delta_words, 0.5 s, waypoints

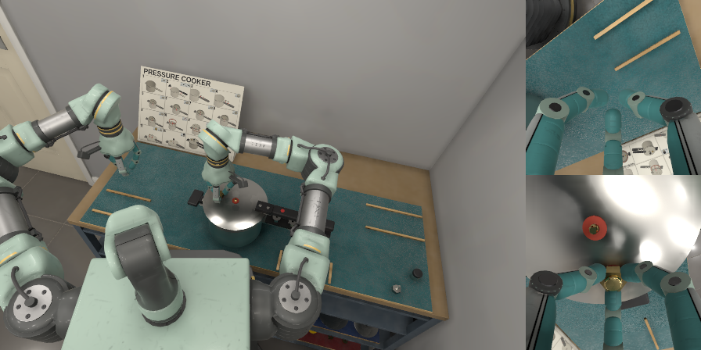R -78 809 601, 0 100 0, -91 0 -42, 17, tips 0 -17 145, 14 8 146, -15 8 146. L -357 750 638, 0 100 0, -96 0 27, 13, tips 0 15 147, 12 -7 146, -13 -8 147. Base. Camera 976, 5 76 64, 100 -7 0

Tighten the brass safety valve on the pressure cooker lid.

R up 1 cw 47 close 15t500519490i476486484m523485484 L right 0 open 1t500500500i500500500m500500500 B500500500
